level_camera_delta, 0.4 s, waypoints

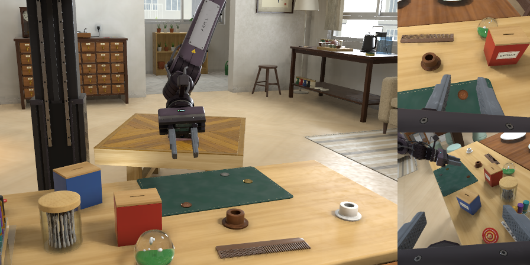R -532 121 879, 90 43 6, -1 16 -99, 110. L -28 299 927, 11 56 -82, -99 5 -10, 37. Base. Camera 419, 0 26 96, 100 -1 0

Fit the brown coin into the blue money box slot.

R500500500 L504603471499484506500 B500500500
